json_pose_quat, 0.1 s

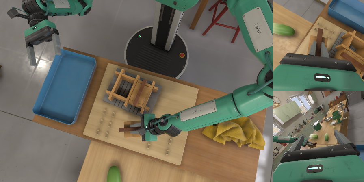R 605 -247 405, 76 65 -7, 58 -72 -38, 110. L 687 141 157, 35 -60 -72, -86 -50 0, 17. Camera 700 180 1051, -19 -11 -97, -45 90 -2
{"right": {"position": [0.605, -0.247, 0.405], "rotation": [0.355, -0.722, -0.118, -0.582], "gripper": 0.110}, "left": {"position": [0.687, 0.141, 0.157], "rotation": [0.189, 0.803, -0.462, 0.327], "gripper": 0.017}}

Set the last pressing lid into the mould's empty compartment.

{"left": {"position": [0.674, 0.128, 0.169], "rotation": [0.169, 0.828, -0.414, 0.337], "gripper": 0.000}}
